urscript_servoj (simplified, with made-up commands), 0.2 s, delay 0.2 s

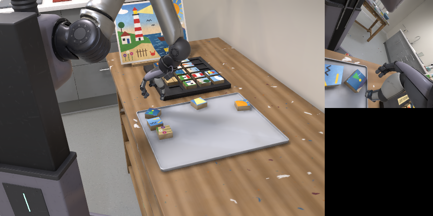R joints 139 14 -50 133 -120 62 -8, 236 -282 71, 2 0 -100, 18 98 0, 47, tips 13 9 105, 20 69 105, 5 68 105, -8 34 55. Torso joints 748. Base. Camera -721 -599 610, 83 25 -51, 26 -96 -5
servoj([2.4179, 0.2440, -0.8785, 2.3207, -2.0928, 1.0763, -0.1371])
rq_move(108)
set_thumb([0.013, 0.009, 0.105])
set_index([0.020, 0.069, 0.105])
set_middle([0.005, 0.068, 0.105])
set_ring([-0.008, 0.034, 0.055])
set_torso([0.748])
set_base([0.000, 0.000, 0.0000])

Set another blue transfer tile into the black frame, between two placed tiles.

servoj([2.3904, 0.2889, -0.8975, 2.3514, -2.1323, 1.0286, -0.2455])
